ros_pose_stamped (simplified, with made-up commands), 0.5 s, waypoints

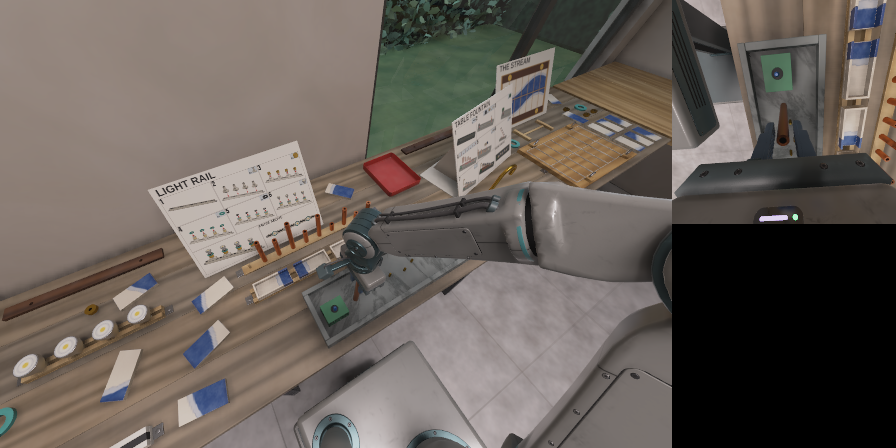R 123 386 141, 0 -1 -100, 0 100 -1, 26. Base. Head 60 54. Camera -40 214 717, 29 51 -81, 87 -50 0
pose: {position: {x: 0.1233, y: 0.3862, z: 0.1410}, orientation: {x: -0.001, y: -1.000, z: 0.004, w: 0.000}}
gripper: {position: 0.0257}
base: {forward: 0.0000, left: 0.0000, turn_left: 0.000}
head: {pan: 1.051, tilt: 0.949}

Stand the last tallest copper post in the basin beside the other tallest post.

pose: {position: {x: 0.1227, y: 0.3875, z: 0.1686}, orientation: {x: -0.001, y: -1.000, z: 0.003, w: 0.000}}
